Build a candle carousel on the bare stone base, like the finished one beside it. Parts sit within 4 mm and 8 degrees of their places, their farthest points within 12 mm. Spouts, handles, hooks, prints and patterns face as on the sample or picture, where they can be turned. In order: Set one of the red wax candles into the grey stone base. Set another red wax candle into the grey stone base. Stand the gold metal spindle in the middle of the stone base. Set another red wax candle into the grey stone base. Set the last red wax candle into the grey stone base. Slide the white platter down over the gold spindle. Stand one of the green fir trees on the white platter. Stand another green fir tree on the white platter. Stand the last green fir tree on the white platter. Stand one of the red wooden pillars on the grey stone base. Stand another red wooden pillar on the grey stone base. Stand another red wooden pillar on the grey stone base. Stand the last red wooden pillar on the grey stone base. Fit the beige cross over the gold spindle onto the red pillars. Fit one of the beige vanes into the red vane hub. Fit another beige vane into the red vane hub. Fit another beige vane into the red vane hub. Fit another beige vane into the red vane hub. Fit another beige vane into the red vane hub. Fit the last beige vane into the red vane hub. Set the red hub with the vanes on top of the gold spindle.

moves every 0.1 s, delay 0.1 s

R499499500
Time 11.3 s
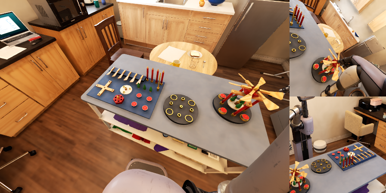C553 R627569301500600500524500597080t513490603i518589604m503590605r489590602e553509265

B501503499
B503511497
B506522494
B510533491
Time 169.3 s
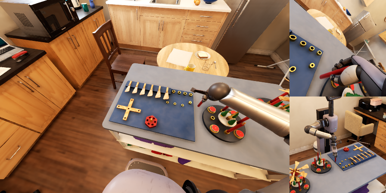C553 R590618334501600499563500577006t513529604i520549605m505546606r491536547e608560250

R536504459499506500500
R524505471499504500500
R513504485
R505501494500501499500
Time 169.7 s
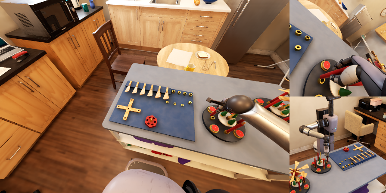C553 R603619320501600499569500573006t513529604i520549605m505546606r491536547e611565232

hold
R499499500
hold
hold
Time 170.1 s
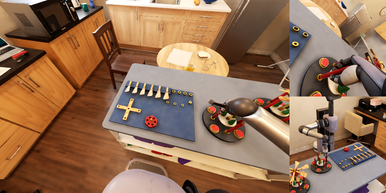C553 R604620318502600499569500572006t513529604i520549605m505546606r491536547e611566230

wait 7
R499500500
R500501500
R500503500501500499500i498493497
R500504500
R499506500
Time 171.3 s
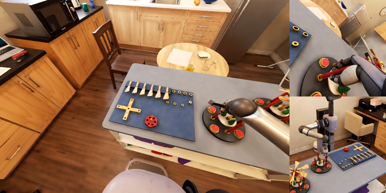C553 R604620318502600499569499572006t513529604i520548605m505546606r491536547e611566230

R499506500500500500500t499507498i499495498m500497499
R499507500
R499507499
R499509499t500509497m500496498
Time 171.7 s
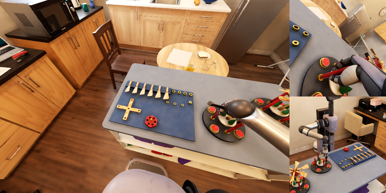C553 R605622319503600499569499572006t512528605i520548605m505546606r491536547e612566231

R499510500t501511497i499494498
R499510500t501512496m500495498
R499511500
R500512500t502512496
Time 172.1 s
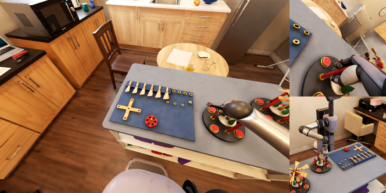C553 R605624319503600500569498572005t511528604i520548604m505545605r491536547e612566231

R500513500m500496498
R500513500
R499513500
R499512500
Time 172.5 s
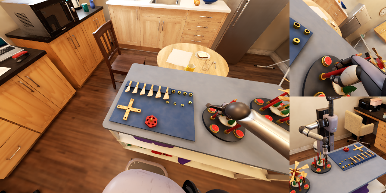C553 R605626319503600500569498572005t511528604i520548604m505545605r491536547e612567232

hold
hold
R499504500
R499500500t503509498i499496499m500498500
R500499500t501503500i500498500m500499500
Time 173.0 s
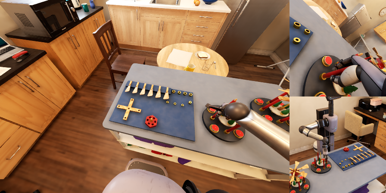C553 R605627319503600500569498572005t511528604i520548604m505545605r491536547e612567232

R500498500t500499500i500501500m500501500
R499499500t500498500i500502500m500502500
Rt500497499i500503499m500504499
Rt500497500i500503500
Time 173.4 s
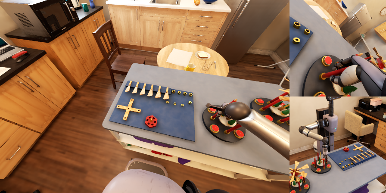C553 R605626318502600499569499572009t511526605i520549605m505546605r491536547e612566231

hold
Rt501500500m500505500r500499503
Ri500502501m500505501r500499504
Rr500499504
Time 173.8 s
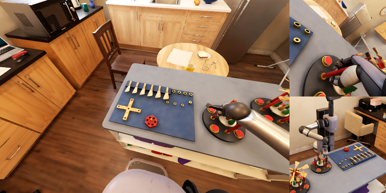C553 R604626318502600499569499572015t511524605i520552605m505550604r491536547e612567231

Rr500499505
R499500501r500499504
Rr500499504
hold
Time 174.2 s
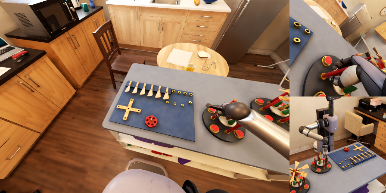C553 R604626318502600499569499572016t512525604i520554606m505554605r491534553e612566231

hold
R499485500t500496500i500504500m500504500
R499471500
R496464502500499500500t500488501i500512500m500512500
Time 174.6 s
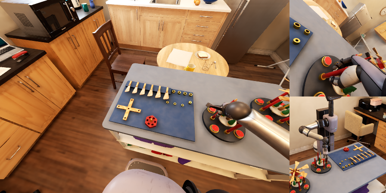C553 R604624319502600499569499572020t512523604i520555606m505556605r491534555e611566231

R491468503500496500500t501482500i500519500m500518500
R475475508500491500500t501483500m500517500
R459479513500487500500
R444485516500483500500e498490525
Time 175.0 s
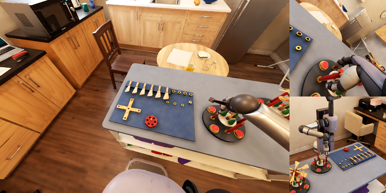C553 R600614320502600500565499576055t513506605i520573606m505574606r491534555e611565231

R437492516500482500500t500498500
R433500514500480500500
R432504512500480501500
R431508510500480501500
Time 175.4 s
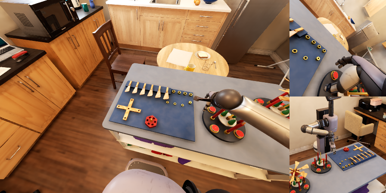C553 R580611326503600500547499588060t513503605i520575606m505576605r491534555e610561240

R431510508500480501500
R431513508500480501500e485494542
R432513507500480501500e481497544
R432514507500481501500e479500545
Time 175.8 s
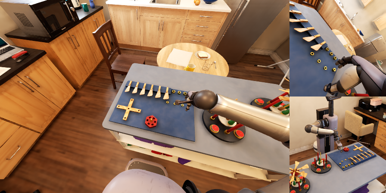C553 R557615329502600500526499597060t513503605i520575606m505576605r491534555e607557254

R432514507500481501500e476501545
R432515506500481501500e472502545
R432515506500480501500e468503544
R432515506500480500500e465506543
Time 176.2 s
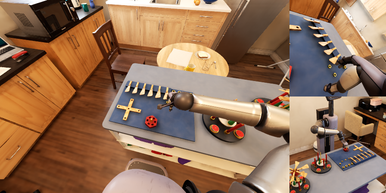C554 R535620331501600500504500600060t513503605i520575606m505576605r491534555e599557269

R432515506500480500500
R432514506500480500500
R432514506500480501500
R432512506500480501500
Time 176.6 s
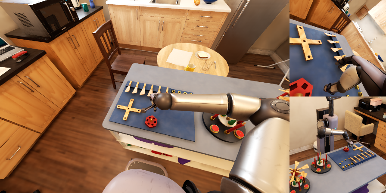C554 R513625334501600500481500598060t513503605i520575606m505576605r491534555e587559283

R432512506500481501500e453511529
R432510507500481501500e453511525
R434509507500481501500e451513522
R444506507500485501500
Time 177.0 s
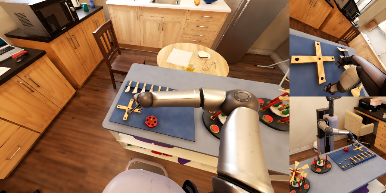C554 R490629336501600500460501591060t513503605i520575606m505576605r491534555e571561294

R457504505500489501500
R474503503
hold
hold
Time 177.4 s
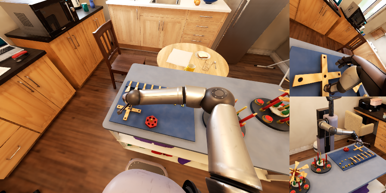C554 R477631338500600499449501586060t513503605i520575606m505576605r491534555e559564298

hold
hold
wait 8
R501512499501500499500
R501524499t500504500i499497500m500496500
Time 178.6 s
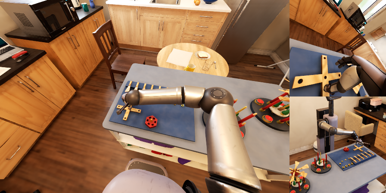C554 R476631338500600500449500586060t513503605i520575606m505576605r491534555e558565299

R500531499t500505500m500495500
R500529500i500497500
R500520500t500504500i500497500m500495500
Rt500504500i500497500m500495500
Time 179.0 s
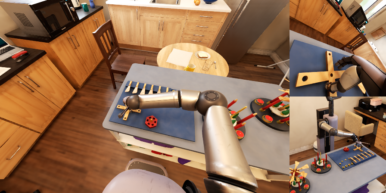C554 R477641338500600500449500586052t513507605i520572606m505571605r491534555e557569299

Rt500504500i500496500m500495500
Rt500504500i500496500m500495500
Rt500504500i500496500m500495500
Rt500504500i500495500m500495500
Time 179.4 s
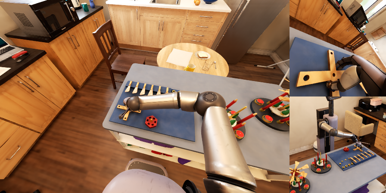C554 R477643338500600500449500586043t513511605i520568606m505566606r491534555e557570299

Rt500499500i500495500m500499500
Rt500503499i500499499m500498499
Rt500509499i500497499m500496498r500500498
Rt501516498i500496499m500494498
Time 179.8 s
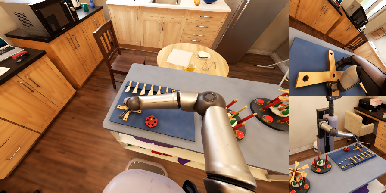C554 R477643338500600500449500586041t513511604i520565605m505564605r491534555e557570299

Ri500494499m500494498r500500497
Rt501515497i500493499m500492498
Ri500492499r500500498
Rr500500498
Rt501514498r500500498
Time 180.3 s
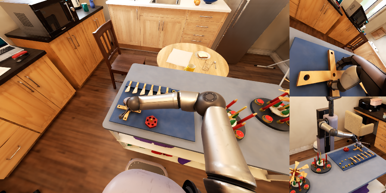C554 R477643338500600500449500586037t513514604i520565605m506563605r491534551e557570299

hold
R502496499r500501498e504501499
R506491498
R519484496
R536479493r500501498
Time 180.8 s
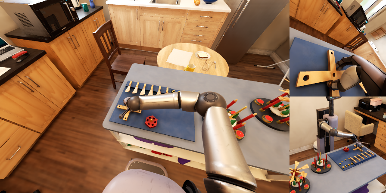C554 R478642338500600500449500586037t513513604i520564605m506563605r491534549e558571299

R552474492
R562472490e557476474
R566471489e559477467
R566470489e557477461
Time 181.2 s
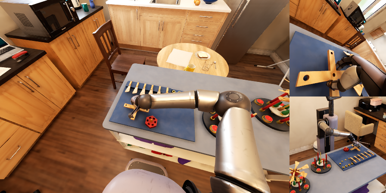C554 R492634336500600501449500586037t513513604i520564605m506563605r491535547e572564294

R566469489e553477456
R566469489e550481451
R566470489e546485447
R565470490e542489444
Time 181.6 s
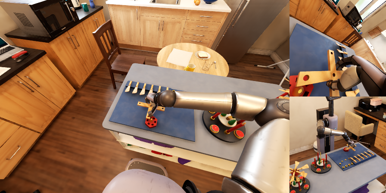C554 R514624332500600501449500586037t513513604i520564605m506563605r491535547e590556280

R565470490e537494442
R565470490e532499441
R565470490e527505442
R566471490
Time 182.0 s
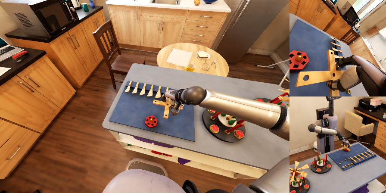C554 R536614329500600501449499586037t513513604i520564605m506563605r491535547e603554260

R566472491
R566472491
R567473490
R567475490
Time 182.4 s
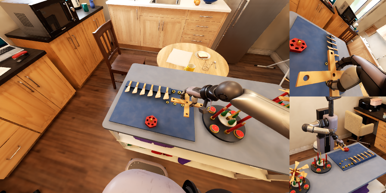C553 R559605326500600501449499586037t513513604i520564605m506563605r491535547e610557242

R568477490
R568479490
R569481490
R570485489
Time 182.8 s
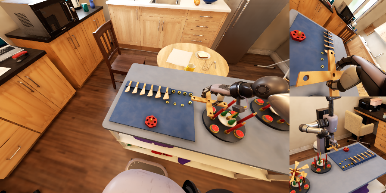C553 R582597322500600501449499586037t513513604i520564605m506563605r491535547e611561231

R570489489
R571495489
R564500489
R553506491
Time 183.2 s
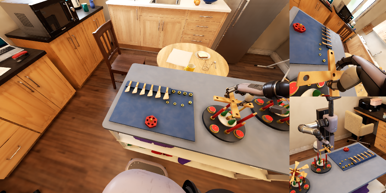C553 R605593318500600501449499586037t513513604i520564605m506563605r491535547e611563227

R535507493
R518505497
R506502499
hold
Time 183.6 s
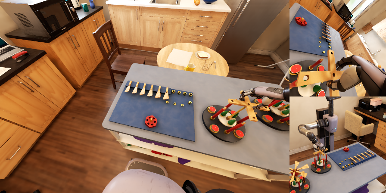C553 R620595316500600500449500586037t513513604i520564605m506563605r491535547e611563228

Rt502515498i500494500m499493499r500501500
R499499500
hold
hold
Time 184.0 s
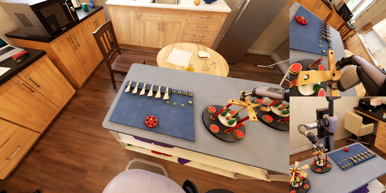C553 R620595316500600500449500586037t514514605i520565606m506563605r491536547e611563228

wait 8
R498499500
hold
hold
hold
hold
R498499500500498499500
R498500499500497499500
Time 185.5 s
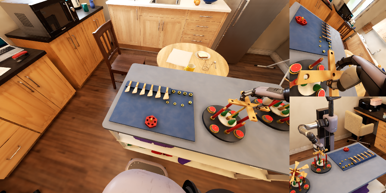C553 R620595316500600500449500586037t514514605i520565606m506563606r491536547e611563228

R498503499
R498505499500498500500t500514497i500493499
R499507500
R499506500
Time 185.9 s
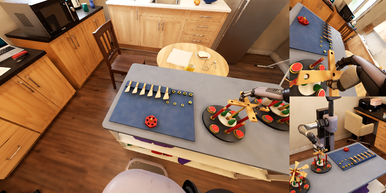C553 R620596315501600500446500584037t514514605i520565606m506563606r491536547e611563228

R499507500
R499506499
R498507499
R498507499
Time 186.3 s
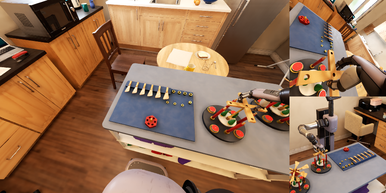C553 R620599315501600501446500584037t513514604i520565606m506563606r491536547e611564228

R498507499
R499506500
R499506500
R498506500
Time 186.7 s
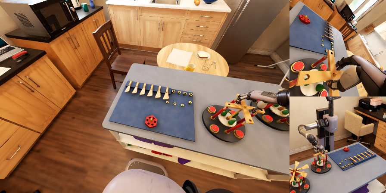C553 R620601315501600501446500584037t513514604i520565606m506563606r491536547e611564227

R498507499
R499507499
R499507500
R499506500
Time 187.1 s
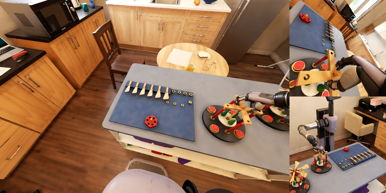C553 R620604315501600500446500584037t513514604i520565606m506563606r491536547e611565227

R499506500
R499506500
R499507500
R499507500
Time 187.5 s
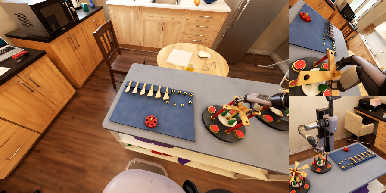C553 R620606315501600501446500584037t513514604i520565606m506563606r491536547e611565227

R499497500
R499494500
hold
hold
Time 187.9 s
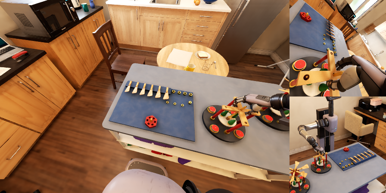C553 R620607315501600500446500584037t513514604i520565606m506563606r491536547e611565227

hold
hold
Rt500509499i500496500m499495499
R499497500t500501500i500499500m500499500
Rt500499500i500501500m500501500
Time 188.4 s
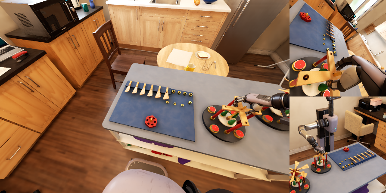C553 R620606315501600500446500584038t513514604i520565606m506563606r491536547e611565227

R499497500
R499493500t500499500i500502500m500501500
R499489500i500501500
R499489499
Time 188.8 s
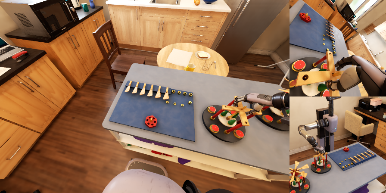C553 R620605315501600501446500584041t514512604i520567606m506565606r491536547e611565227

Rm500502500r500499501
Rt499501500i500499500r500499504
R499499500m499501499r500498505
Rr500498506
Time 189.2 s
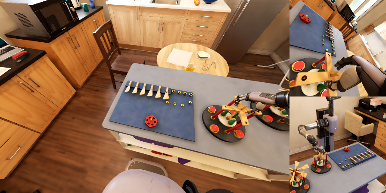C553 R620603315501600501446500584042t513512604i520567606m506567606r491535549e611565227

Rr500499504
Rt500508500i500491500m500491500r500500503
R499498499t500502500i500497499m500498500
Rt500507499i500496499m500497499
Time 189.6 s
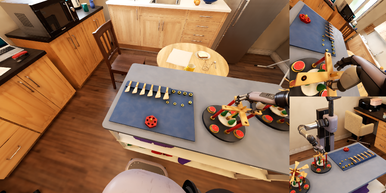C553 R620603315501600501446500584034t513515605i520562606m505562605r491534555e611565227

Rt500504500i500493500m500495500
Ri500496500m500495500
Rt500503500i500495500
Rt500504500i500497500m500496500
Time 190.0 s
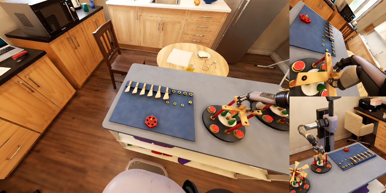C553 R620602315501600501446500584024t513520604i520556605m505558605r491534555e611565227

Rt500504500
R499501500t500501500i500499500m500499500
R499503500t500506499i500496499m500497499
R499505500t500501500i500500499m500499500
R499506500t500504499i500498499m500498499
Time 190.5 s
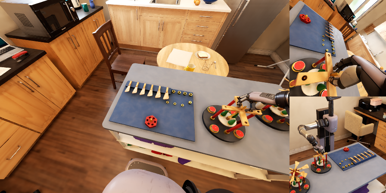C553 R620603315501600500446500584018t513524604i520554605m505555605r491534555e611565227

R499507500t500499501i500502501m500500501
R499507500
R499507500
R499507500
